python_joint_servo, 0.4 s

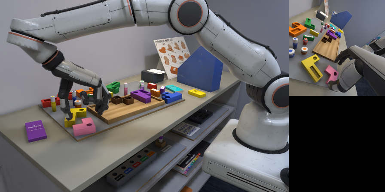R joints -39 48 57 -71 140 98, 566 308 831, -1 -1 -100, -40 -92 1, 81, tips 21 15 177, 34 117 178, 9 117 178, -14 57 93, -30 55 84. Torso joints 359. Base. Camera 13 748 1158, 53 -76 -36, -81 -58 3
arm.servo_j([-0.684, 0.838, 0.988, -1.244, 2.444, 1.710])
arm.gripper.move(0.081)
arm.move_thumb(0.021, 0.015, 0.177)
arm.move_index(0.034, 0.117, 0.178)
arm.move_middle(0.009, 0.117, 0.178)
arm.move_ring(-0.014, 0.057, 0.093)
arm.move_little(-0.030, 0.055, 0.084)
torso.move(0.359)
base.move(0.000, 0.000, 0.000)

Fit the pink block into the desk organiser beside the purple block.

arm.servo_j([-0.678, 0.866, 0.962, -1.217, 2.461, 1.755])
arm.move_ring(-0.014, 0.058, 0.093)
